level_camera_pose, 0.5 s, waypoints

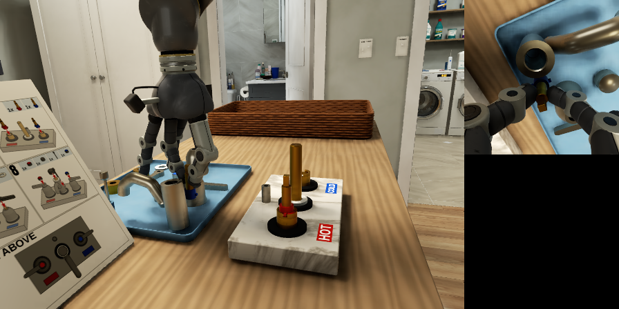R -88 190 548, 0 100 1, -72 -1 70, 9, tips 0 -17 175, 30 100 174, 0 15 177, -30 94 176. Base. Camera 1117, -1 28 96, 100 5 0
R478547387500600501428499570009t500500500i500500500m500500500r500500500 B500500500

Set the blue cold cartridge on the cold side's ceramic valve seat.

R493541390500600501464499593000t500510496i500495501m500484493
